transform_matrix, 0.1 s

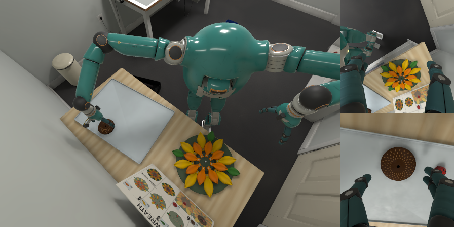R 355 -641 849, 0 0 -100, -23 -97 0, 116, tips 0 -67 146, 12 66 146, -12 66 147. L 359 223 1059, 0 1 -100, 93 36 0, 126, tips 0 75 145, 12 -74 147, -12 -74 147. Base. Camera 651 -150 1711, -42 -10 -90, -13 99 -5
right matrix: 0.973 -0.231 -0.003 0.355 -0.231 -0.973 -0.001 -0.641 -0.003 0.002 -1.000 0.849; gripper: 0.116; thumb: 0.000 -0.067 0.146; index: 0.012 0.066 0.146; middle: -0.012 0.066 0.147
left matrix: -0.365 0.931 -0.004 0.359 0.931 0.365 0.009 0.223 0.009 0.000 -1.000 1.059; gripper: 0.126; thumb: 0.000 0.075 0.145; index: 0.012 -0.074 0.147; middle: -0.012 -0.074 0.147
base: 0.000 0.000 0.000

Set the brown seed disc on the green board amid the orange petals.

right matrix: 0.973 -0.230 -0.003 0.355 -0.230 -0.973 -0.006 -0.642 -0.001 0.006 -1.000 0.845; thumb: 0.000 -0.066 0.146
left matrix: -0.365 0.931 -0.004 0.359 0.931 0.365 0.009 0.223 0.010 0.000 -1.000 1.059
